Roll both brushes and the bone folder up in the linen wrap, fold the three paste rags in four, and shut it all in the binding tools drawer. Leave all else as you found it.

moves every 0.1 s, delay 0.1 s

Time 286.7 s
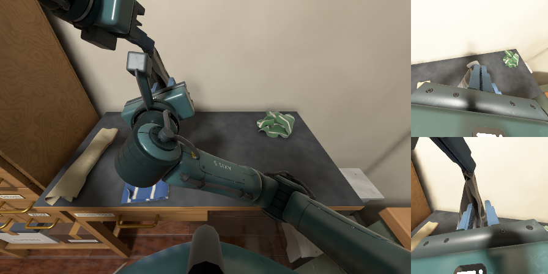C543 R478539342491503599595470510025e540585298 L470522350534558574591500458003e385509281 E500542

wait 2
R499500505
R498501509
R498501512
R498501512
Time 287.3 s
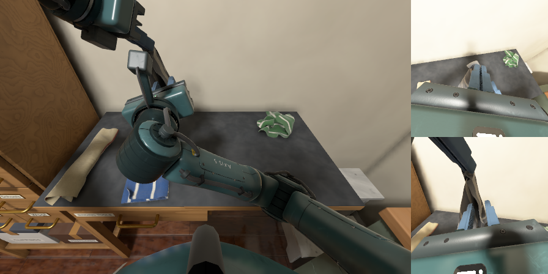C543 R477539344490503599595470510025e540584299 L471522350534558574591500458003e385509281 E500542

R498500513
R499501514
R499501515
R499501514
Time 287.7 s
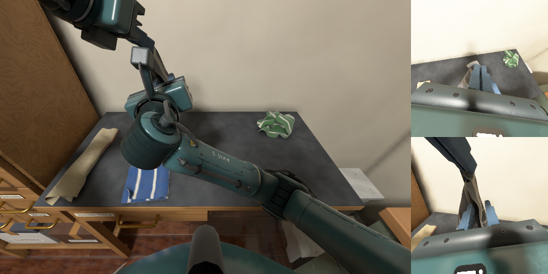C543 R477540350490503599595470510025e541584299 L471522350534558574591500458003e385509281 E500542

R499500508
R499500503
hold
hold
